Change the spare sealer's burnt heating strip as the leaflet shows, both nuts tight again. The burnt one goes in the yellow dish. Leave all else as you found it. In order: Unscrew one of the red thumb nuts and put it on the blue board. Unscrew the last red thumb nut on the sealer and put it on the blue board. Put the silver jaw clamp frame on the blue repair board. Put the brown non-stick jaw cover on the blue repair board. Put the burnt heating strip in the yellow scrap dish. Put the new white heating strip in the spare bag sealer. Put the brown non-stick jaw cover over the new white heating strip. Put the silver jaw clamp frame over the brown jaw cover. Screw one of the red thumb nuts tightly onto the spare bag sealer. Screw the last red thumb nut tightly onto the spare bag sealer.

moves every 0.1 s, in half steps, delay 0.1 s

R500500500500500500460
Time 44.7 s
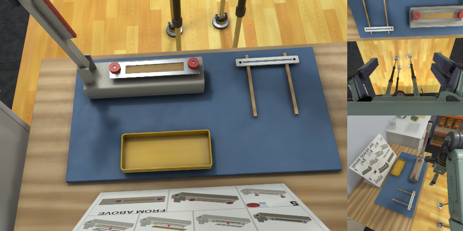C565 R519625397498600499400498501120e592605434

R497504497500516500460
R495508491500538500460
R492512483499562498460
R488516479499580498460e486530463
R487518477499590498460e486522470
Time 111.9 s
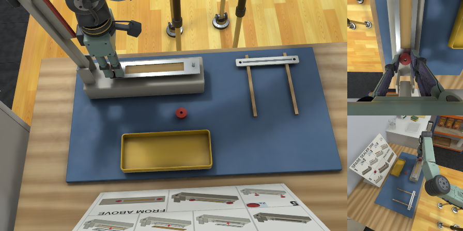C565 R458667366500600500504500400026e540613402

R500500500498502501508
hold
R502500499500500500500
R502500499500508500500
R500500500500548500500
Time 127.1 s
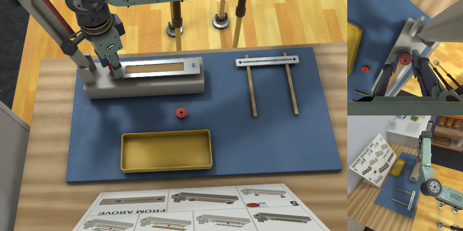C565 R458667366500600500448500585034e540626398

hold
R500500500500500500486
hold
hold
hold
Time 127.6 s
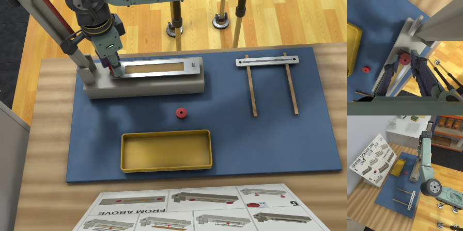C565 R458667366500600500448500585027e540626398

hold
hold
R500500500500494500493
R500500500500458500500
R500500500500420500500
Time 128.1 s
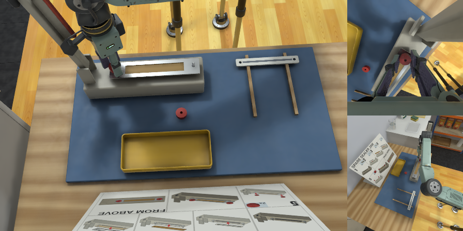C565 R458667366500600500443500582026e540626398

R498500501500404500500
R498500501500400500500
R498498501500398500500
R498498501500398500500
R498498501500400500500
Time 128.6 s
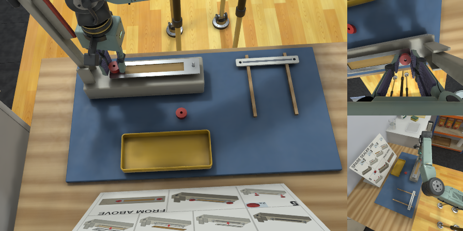C565 R458666366500600500400500507026e540621399

R498498501500398500500
R498498501500396500500e499486506
R500496500498400501500
R499496498498398501500
R500498500500400500500
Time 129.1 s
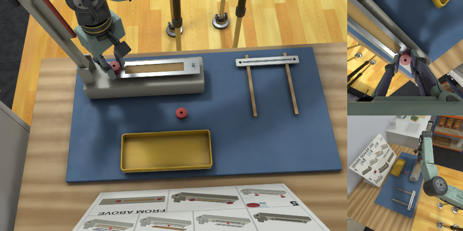C565 R458666366500600499436500423026e540617401

R500500500500400500500
R500500500500406500500
R500498500500440500500
hold
hold
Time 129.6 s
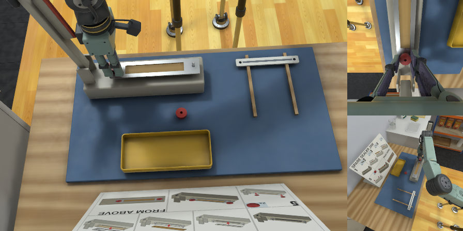C565 R458666366500600500503500400026e540611403

R500500500500500500500
hold
R500498500
R500490500
R500480500
R500478500
R500480500
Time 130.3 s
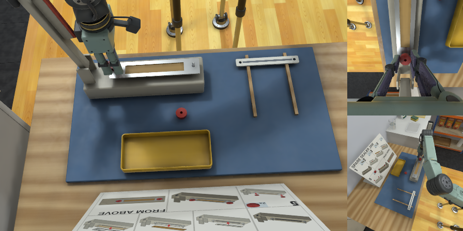C565 R458663366500600500503500400026e539610404

hold
hold
hold
R509502485500518500500
R520502471500538500500
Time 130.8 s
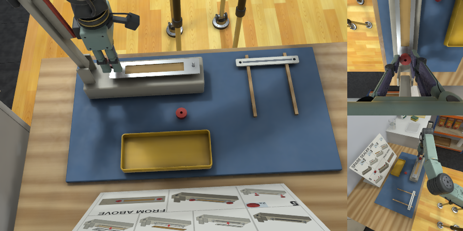C565 R458661366500600500502500400026e539609404

R532502454501560502500
R540504445500576500500
R544508439500584500500
R544516439500590500500
R538534449500590500500
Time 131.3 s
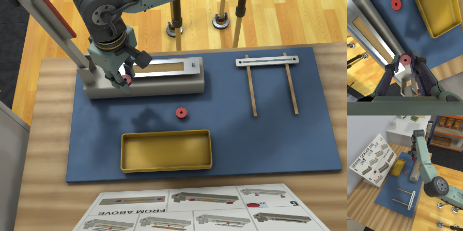C565 R468663352500600501441500419026e541615402

R530550458497586500500
R525564464497578500500
R518570475500564500500
R513566484500542500500
R505552493498518501500
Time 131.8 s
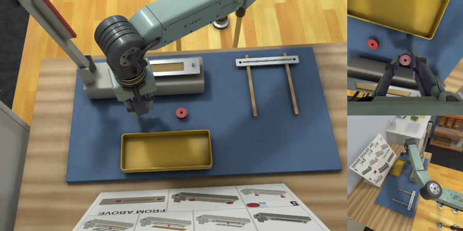C565 R475678342500600501403500475026e544626398

R502536499497506500500
R500524500
R500512500500500500500
hold
hold
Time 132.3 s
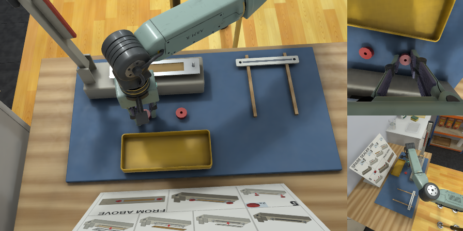C565 R475685342500600500402500479026e546630398

R500500500500500500514
R500500500500500500511
hold
hold
hold
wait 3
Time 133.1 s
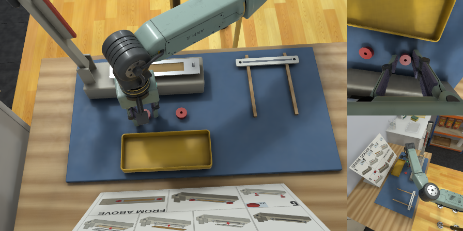C565 R475685342500600500402500479037e546630398

hold
hold
R500476500500502500521
R498452501500508500500
R499436508500536500500
R498432514500564500500
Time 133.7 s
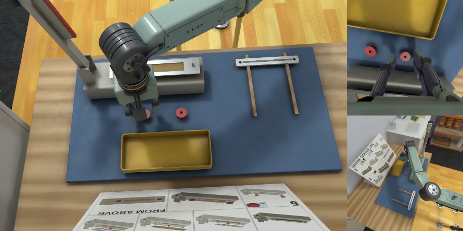C565 R475678342500600500401500485045e545628398

R500434516502580499500
R498436520502586499500
R498448530500588500500
R499458537500588500500
R498470548500588500500e518500503
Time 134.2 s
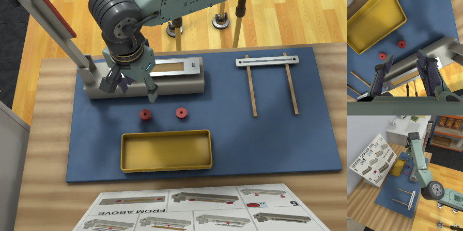C565 R475662348500600500418500557058e545622400

R495478558502588499500
R498484561502586499500
R498486558502582499500
R499498547502564499500
R496506534500546500500
